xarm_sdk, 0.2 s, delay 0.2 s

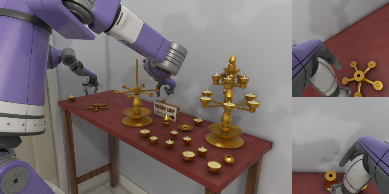R 654 -126 97, 27 34 -90, 81 -59 2, 28, tips 15 17 125, 15 76 126, 6 44 75, -10 40 66. L 500 225 93, 2 0 -100, -99 12 -2, 26, tips 15 -18 125, 15 -75 126, 6 -43 74, -10 -40 66. Base. Camera -406 -649 431, 82 49 -29, 51 -86 1
right.set_servo_cartesian([654.4, -125.7, 97.4, 178.4, -25.8, 54.6])
right.set_gripper_position(245)
right.move_thumb(14.9, 17.2, 124.6)
right.move_index(15.3, 76.3, 125.8)
right.move_middle(6.2, 43.5, 74.7)
right.move_ring(-10.2, 40.1, 66.0)
left.set_servo_cartesian([499.8, 224.6, 93.3, -178.8, 0.1, -96.9])
left.set_gripper_position(234)
left.move_thumb(15.1, -17.9, 124.7)
left.move_index(15.2, -75.4, 125.6)
left.move_middle(6.2, -43.4, 74.3)
left.move_ring(-9.8, -40.4, 66.0)
base.move(0.0, 0.0, 0.0)

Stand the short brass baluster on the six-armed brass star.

right.set_servo_cartesian([676.7, -115.5, 58.9, 178.5, -25.8, 54.2])
right.set_gripper_position(247)
right.move_thumb(14.8, 17.1, 124.6)
right.move_index(15.1, 76.4, 125.8)
right.move_middle(6.1, 43.5, 74.3)
right.move_ring(-10.3, 40.1, 66.0)
left.set_servo_cartesian([500.1, 224.7, 93.4, -178.8, 0.0, -96.9])
left.set_gripper_position(238)
left.move_index(15.3, -75.6, 125.6)
left.move_middle(6.2, -43.4, 74.5)
left.move_ring(-9.8, -40.4, 66.1)
